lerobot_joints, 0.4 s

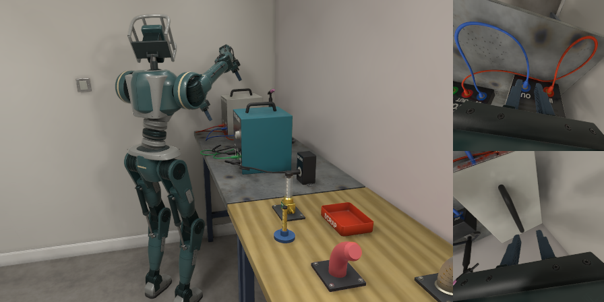R joints 111 1 -102 38 87 -78 85, 699 -81 1252, 53 -13 -84, 66 68 31, 33. L joints 95 28 -108 100 77 -53 35, 509 32 1009, 31 -29 -90, 68 73 0, 26. Torso joints 483. Base. Camera -1248 -1305 1487, 78 54 -30, 56 -83 -3
{"right_j1.pos": 111.2, "right_j2.pos": 0.8, "right_j3.pos": -102.0, "right_j4.pos": 37.5, "right_j5.pos": 86.6, "right_j6.pos": -78.5, "right_j7.pos": 85.5, "right_grip.pos": 30, "left_j1.pos": 95.0, "left_j2.pos": 28.2, "left_j3.pos": -107.5, "left_j4.pos": 100.3, "left_j5.pos": 77.0, "left_j6.pos": -52.9, "left_j7.pos": 34.9, "left_grip.pos": 24, "t1.pos": 483.4, "forward.pos": 0.0, "left.pos": 0.0, "turn_left.pos": 0.0}

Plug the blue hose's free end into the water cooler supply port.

{"right_j1.pos": 111.3, "right_j2.pos": 0.8, "right_j3.pos": -101.9, "right_j4.pos": 37.6, "right_j5.pos": 86.6, "right_j6.pos": -78.6, "right_j7.pos": 85.5, "right_grip.pos": 30, "left_j1.pos": 95.4, "left_j2.pos": 29.0, "left_j3.pos": -107.4, "left_j4.pos": 101.5, "left_j5.pos": 77.1, "left_j6.pos": -53.3, "left_j7.pos": 35.1, "left_grip.pos": 24, "t1.pos": 483.4, "forward.pos": 0.1, "left.pos": -0.1, "turn_left.pos": 0.0}
